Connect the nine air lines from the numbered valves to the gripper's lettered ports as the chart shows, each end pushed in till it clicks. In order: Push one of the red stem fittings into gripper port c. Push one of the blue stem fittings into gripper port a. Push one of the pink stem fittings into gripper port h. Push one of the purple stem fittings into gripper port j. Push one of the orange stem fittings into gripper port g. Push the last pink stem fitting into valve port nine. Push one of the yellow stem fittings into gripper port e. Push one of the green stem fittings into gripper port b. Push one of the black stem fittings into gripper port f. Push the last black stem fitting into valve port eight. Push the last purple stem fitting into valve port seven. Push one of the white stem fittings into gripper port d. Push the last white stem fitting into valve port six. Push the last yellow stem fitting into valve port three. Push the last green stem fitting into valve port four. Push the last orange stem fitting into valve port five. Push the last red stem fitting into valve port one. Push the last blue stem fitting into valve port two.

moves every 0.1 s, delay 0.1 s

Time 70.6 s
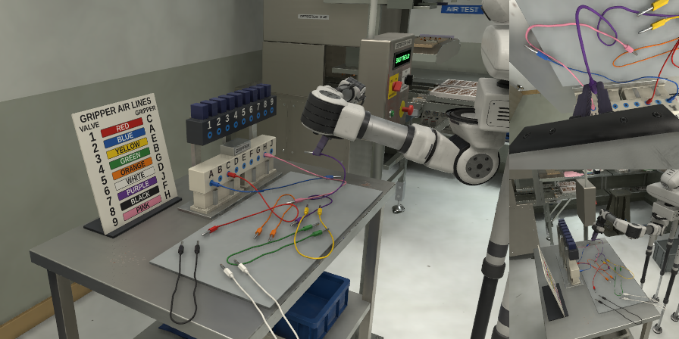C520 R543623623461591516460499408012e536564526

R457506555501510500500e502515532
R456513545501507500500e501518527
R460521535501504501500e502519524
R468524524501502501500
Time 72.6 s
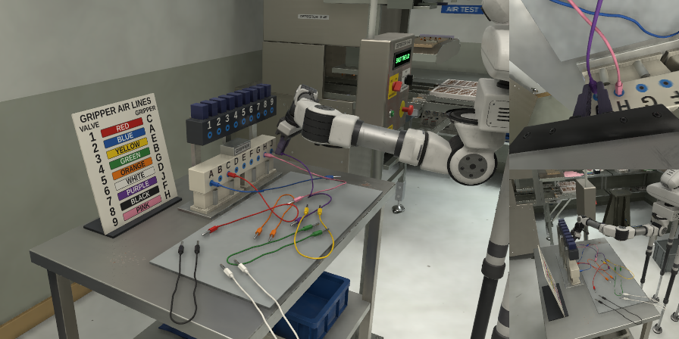C520 R515634653465591521447499415012e538578550

R485501509e503500508
R484501509501500501500e503500508
R486502507
R492502504
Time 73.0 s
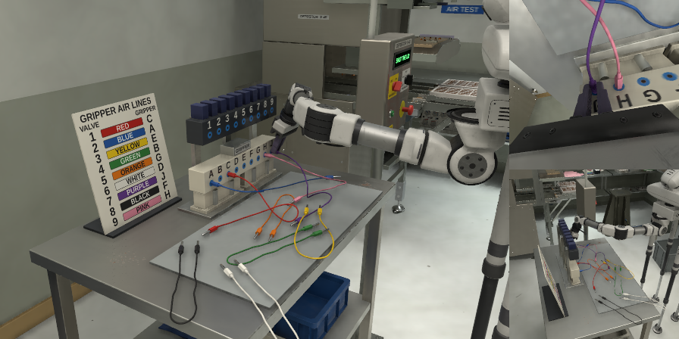C520 R512633655467592520447499416011e539578553

R496501501
R500501499
R501501498
hold
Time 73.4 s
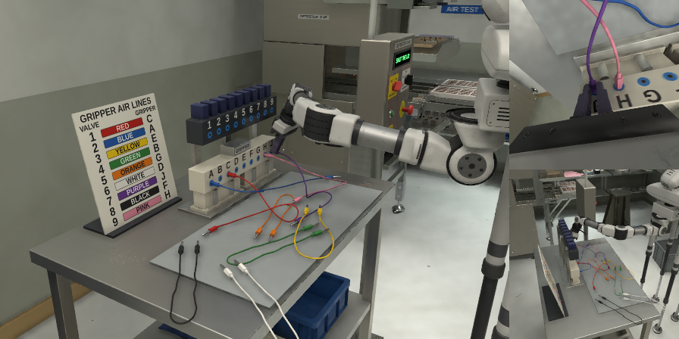C520 R512633655466591521447500415011e539578553

R501501499
hold
hold
R500500500500500500500
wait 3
R500500500500500500514
R500500500500500500512
hold
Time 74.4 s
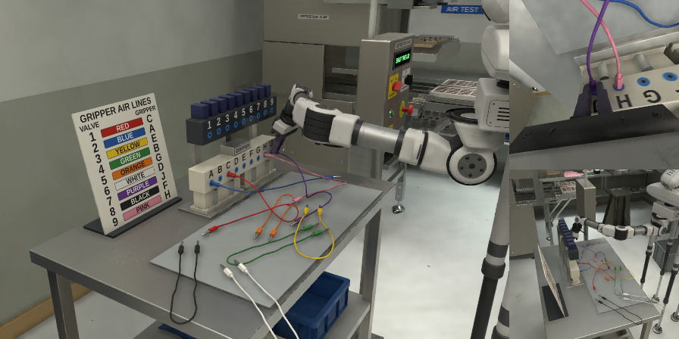C520 R512633655465591522447500415011e538578552

hold
hold
hold
R503496497
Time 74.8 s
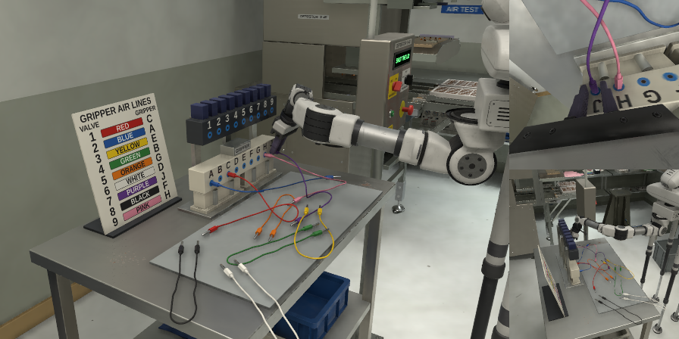C520 R512633655465591522447500415023e538578552

R512488492
R519481483500498500500
R522477470500493500500
R515480456500486500500e494479468
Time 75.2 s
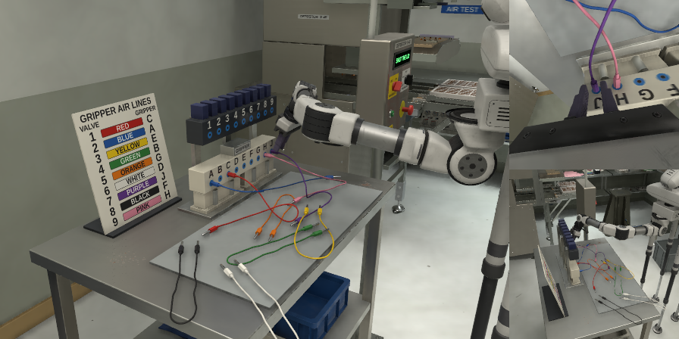C520 R516629652465591522447500415023e538576549

R502489443500477499500e494481462
R491499434500470499497e494487459
R484505430500466499500e495492459
R483505430499465500500e497493460
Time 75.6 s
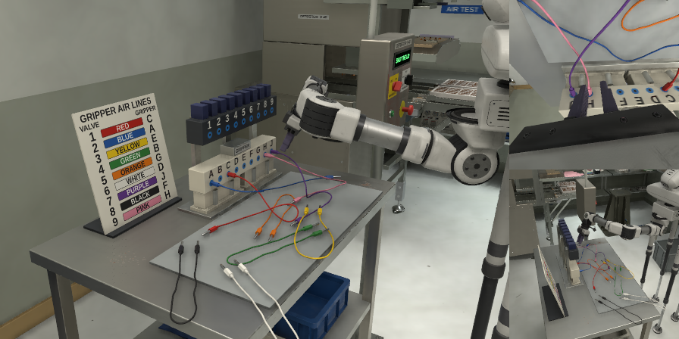C520 R518624631460591512473501404023e535569534

R482506429499465499500e499495461
R483506430499465499500e500496460
R482506429499465499500e502497460
R482505430499465500500e503498461
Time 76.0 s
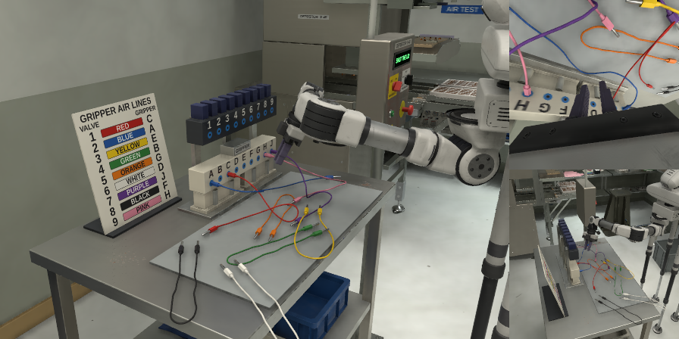C520 R512626604459591493519501402020e535567518

R483505430499466500500e505499460
R483505431500466500497e506500461
R483506432500466500500e508501462
R484510435499467499500e508504465
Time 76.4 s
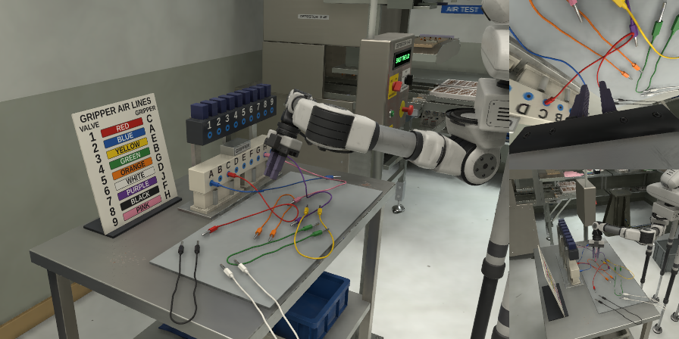C520 R505628576467591475562501421020e536566502

R486519441499469499500e506509471
R488529451500473499500e504515476
R491537464500478500500e501520484
R494540476499483500500e499520491
